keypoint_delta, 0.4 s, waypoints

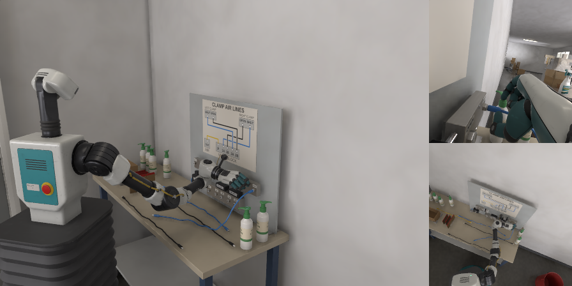R 149 606 1477, 72 67 -16, 36 -56 -74, 14, tips 17 27 106, 17 67 108, 6 44 74, -10 41 64, -22 40 58. Base. Camera 809, 0 26 97, 100 0 0

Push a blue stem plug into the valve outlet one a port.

R497496501498503504501498497t499500500i500500500m500500500r500499501l501500501 B500500500
